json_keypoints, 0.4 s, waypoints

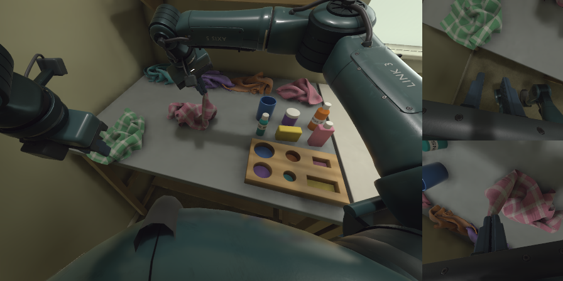R 566 -103 946, 26 -37 -89, -15 90 -42, 1. L 362 162 969, 34 0 -94, -33 -94 -12, 28. Base. Head -14 48. Camera 105 -19 1228, 64 -16 -75, -24 -97 0
{"right": {"points": [534.9, -58.2, 1052.8, 567.4, -112.5, 950.3, 564.1, -93.3, 941.4]}, "left": {"points": [321.3, 161.6, 1082.2, 354.1, 139.3, 966.4, 369.8, 183.9, 972.1]}, "base": [0.0, 0.0, 0.000], "head": [-0.241, 0.846]}

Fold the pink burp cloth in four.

{"right": {"points": [535.4, -60.8, 1103.8, 564.8, -106.8, 996.5, 566.4, -87.7, 990.6]}, "left": {"points": [321.4, 161.5, 1082.3, 354.2, 139.2, 966.6, 369.9, 183.8, 972.2]}, "base": [-0.1, -0.2, 0.000]}
